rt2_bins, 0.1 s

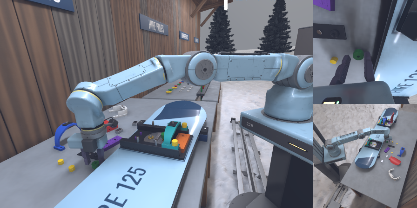R 787 -18 29, 1 0 -100, -92 40 -1, 36. Base. Camera 715 425 325, -25 -92 -30, -96 28 -7

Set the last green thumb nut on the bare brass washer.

0 128 128 127 128 128 128 128 128 128 128
